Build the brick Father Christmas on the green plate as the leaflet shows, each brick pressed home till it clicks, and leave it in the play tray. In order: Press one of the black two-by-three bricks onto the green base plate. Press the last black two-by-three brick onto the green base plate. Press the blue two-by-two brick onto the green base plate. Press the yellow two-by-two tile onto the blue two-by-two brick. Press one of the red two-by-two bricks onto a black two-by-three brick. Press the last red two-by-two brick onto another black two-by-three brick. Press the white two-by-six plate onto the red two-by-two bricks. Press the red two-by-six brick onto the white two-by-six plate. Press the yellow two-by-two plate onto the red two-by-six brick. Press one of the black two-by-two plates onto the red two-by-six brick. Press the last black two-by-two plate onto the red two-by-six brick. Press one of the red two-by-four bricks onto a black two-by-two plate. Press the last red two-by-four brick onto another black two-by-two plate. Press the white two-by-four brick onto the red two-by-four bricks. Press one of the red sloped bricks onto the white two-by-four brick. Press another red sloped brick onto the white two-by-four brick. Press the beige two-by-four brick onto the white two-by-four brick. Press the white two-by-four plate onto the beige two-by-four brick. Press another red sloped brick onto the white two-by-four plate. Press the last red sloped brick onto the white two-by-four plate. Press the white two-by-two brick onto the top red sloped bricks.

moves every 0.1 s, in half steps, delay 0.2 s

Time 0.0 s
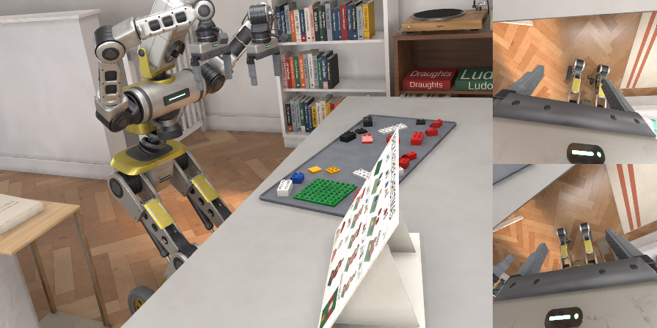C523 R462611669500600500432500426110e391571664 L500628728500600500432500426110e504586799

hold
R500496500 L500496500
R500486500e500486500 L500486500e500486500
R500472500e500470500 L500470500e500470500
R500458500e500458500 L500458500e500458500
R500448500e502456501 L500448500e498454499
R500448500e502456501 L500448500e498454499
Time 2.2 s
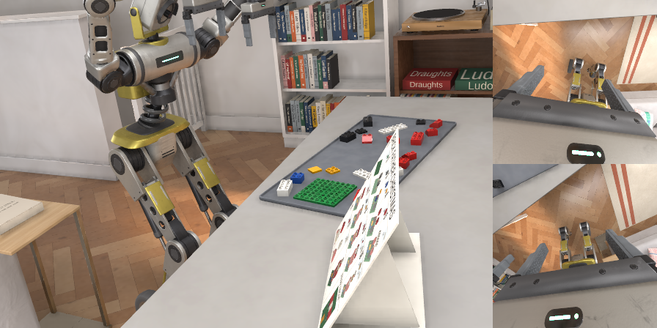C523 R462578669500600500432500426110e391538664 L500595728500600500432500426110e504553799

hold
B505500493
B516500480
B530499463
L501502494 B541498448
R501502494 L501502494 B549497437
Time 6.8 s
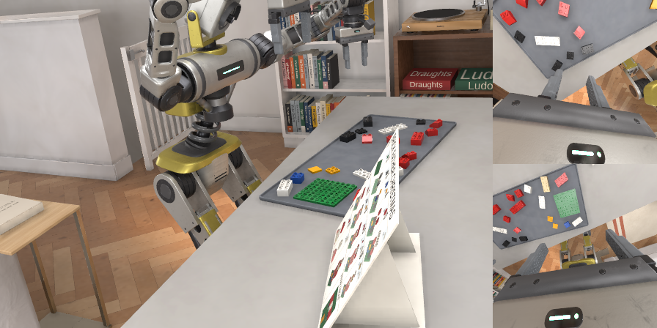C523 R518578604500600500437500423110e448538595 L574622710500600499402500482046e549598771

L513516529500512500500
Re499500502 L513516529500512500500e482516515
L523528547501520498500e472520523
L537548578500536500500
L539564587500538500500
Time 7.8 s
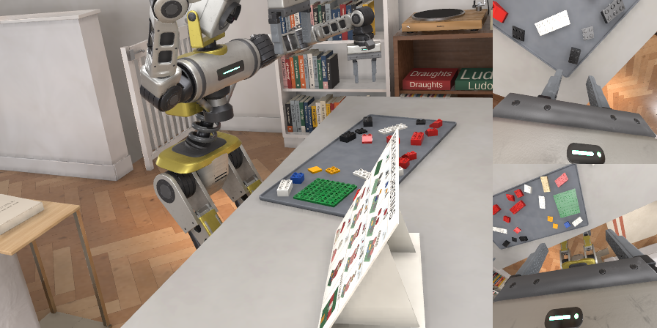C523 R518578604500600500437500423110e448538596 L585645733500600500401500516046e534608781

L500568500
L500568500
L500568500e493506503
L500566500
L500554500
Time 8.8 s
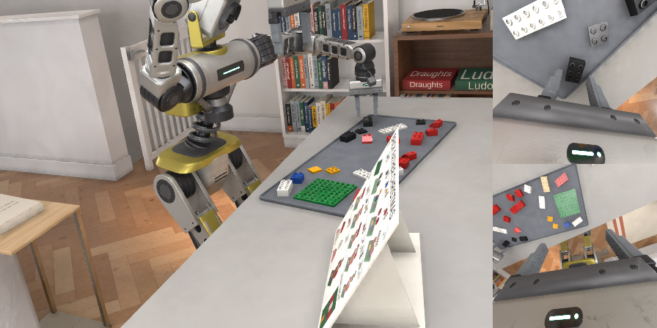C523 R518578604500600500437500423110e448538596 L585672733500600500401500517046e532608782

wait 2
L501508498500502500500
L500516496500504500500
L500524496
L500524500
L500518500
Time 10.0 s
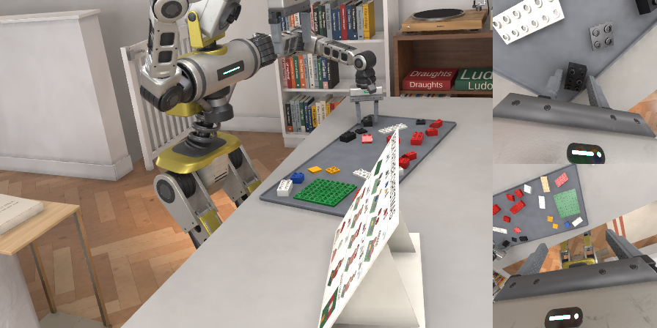C523 R518578604500600500437500423110e448538596 L585678732500600500402500518046e534607782

L500500500500500500465
hold
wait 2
L499488497
L498474492500498500500
L486458468500490500500
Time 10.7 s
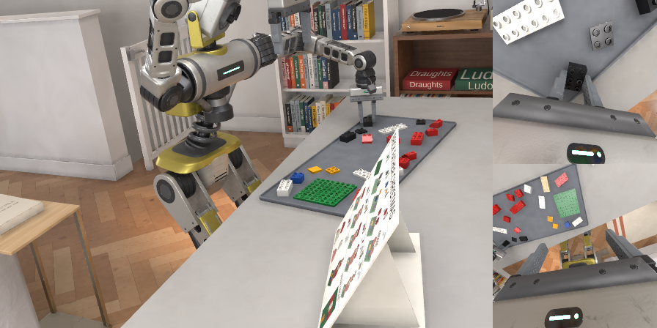C523 R518578604500600500437500423110e448538596 L585677732500600500402500518030e534607782

L476450439500484500500
L464464406500476500500
L456486384500470500500
L450498374499468502500
L449500371499466502500
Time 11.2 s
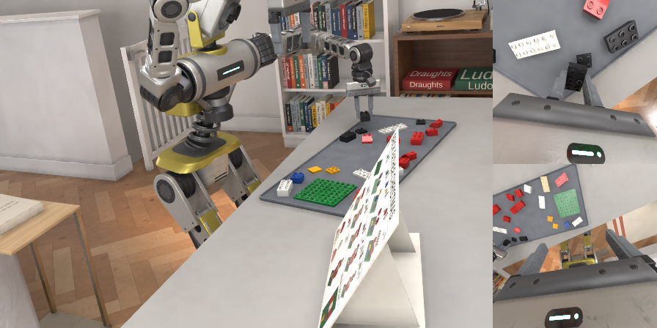C523 R518578604500600500437500423110e448538596 L578668714501600501400501501030e543604776

L448500373499466502500e587456403
L448500373497466501500e582452388
L451500372498466499500
L451502372500466500500
L451500372499466502500
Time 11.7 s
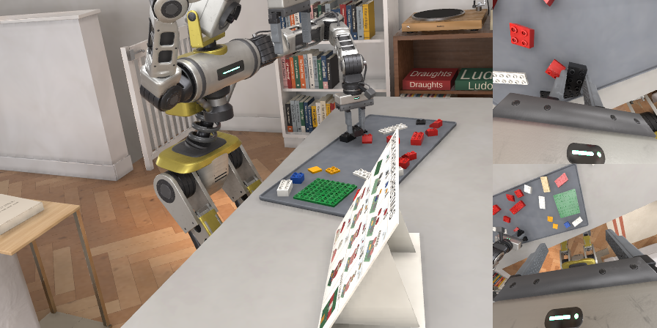C523 R518578604500600500437500423110e448538596 L564668680501600501404501472030e565593749

L451500372497466501500
L451498372497466501500e514488357
L451500369497466501500
L452500370498466499500
L451500372500466500500
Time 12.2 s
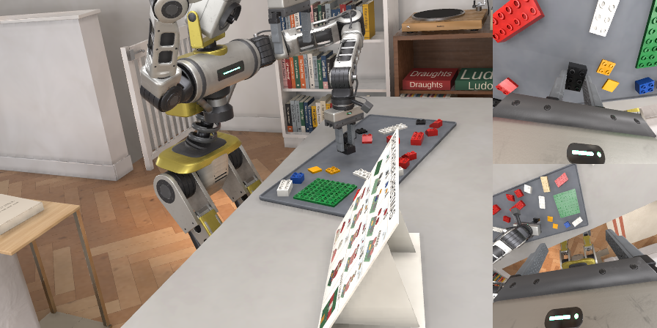C523 R518577604500600500437500423110e448538596 L549669643500600501419500441030e572589711

L452498375500466500500e463506372
L455502381497468501500e456506387
L465514407497476501500
L479524438498484499500
L494528468498492499500
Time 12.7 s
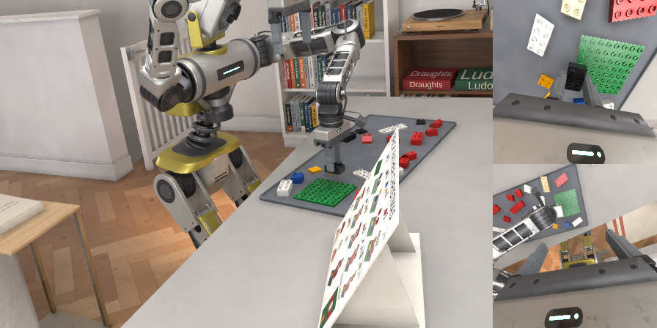C523 R518577604500600500437500423110e448537596 L538670616500600501436500423030e563592679

L500524488
L503514499
hold
hold
hold
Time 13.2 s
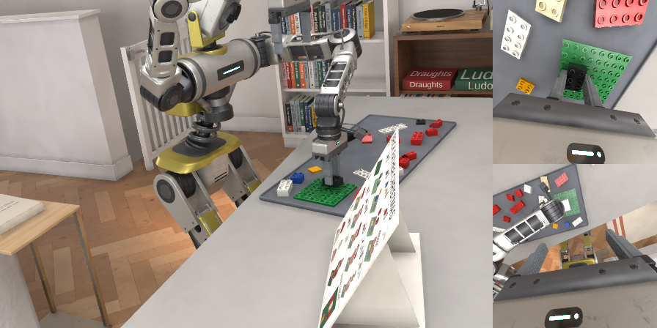C523 R518578604500600500437500423110e448537596 L537674612500600500438500421030e561596675

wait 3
L502502501
L502506501
L502508501
L500506500
L500512500
L500518500
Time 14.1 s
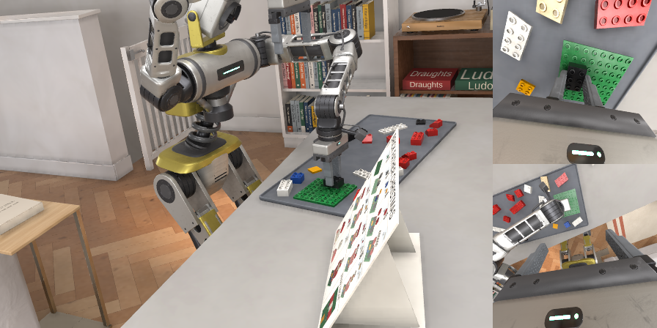C523 R518578604500600500437500423110e448538596 L537675612500600500438500421030e561596676

L500524500
L500530500
hold
L499528502
L499520502
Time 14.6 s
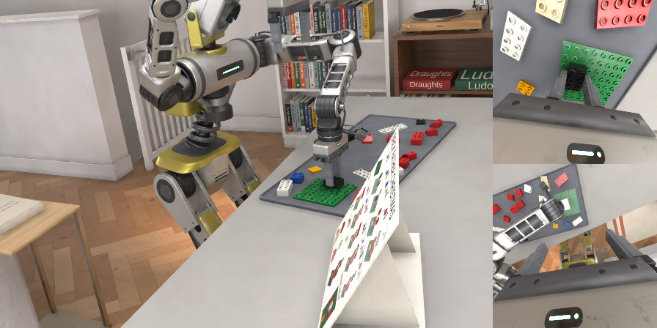C523 R518577605500600500437500423110e448537595 L537676612500600500438500421030e561597675

L499510502
L499508502
hold
hold
L497502501
L497496501
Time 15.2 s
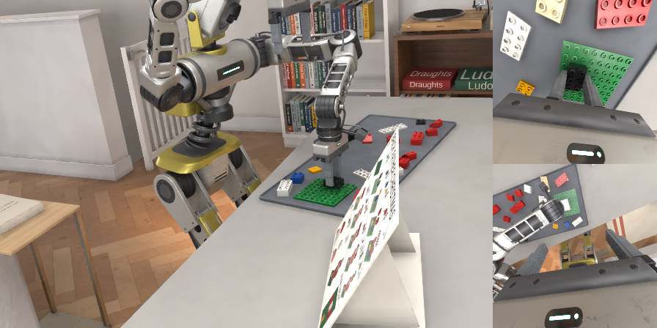C523 R518577604500600500437500423110e448538596 L537676612500600500438500421030e561597676

hold
L500498500
L500502500
L500506500
L500512500
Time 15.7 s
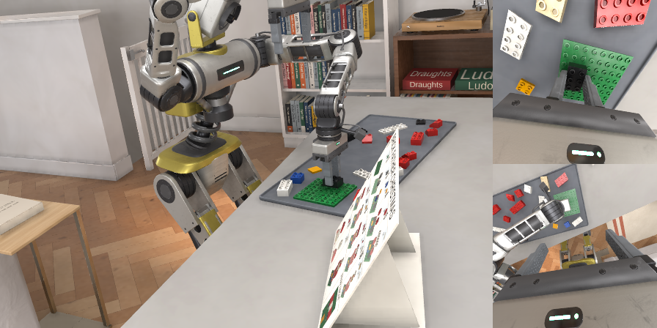C523 R518577604500600500437500423110e448538596 L537675612500600500438500421030e561597676

L500518500
L500522500
L500526500
L500522500
L500520500
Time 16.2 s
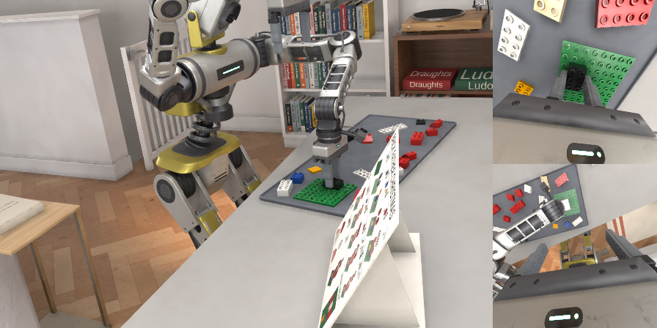C523 R518577605500600500437500423110e448537596 L537677612500600500438500421030e561598675

L500512500
L500502500
L500500500
hold
hold
L500500500500500500516
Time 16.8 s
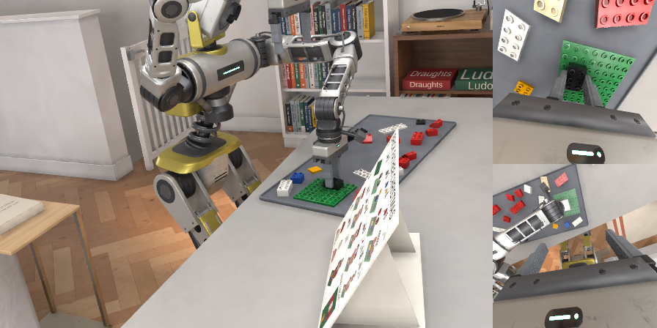C523 R518578604500600500437500423110e448538596 L537677612500600500438500421030e561598676

hold
hold
hold
L500494500e498490496
L500482500
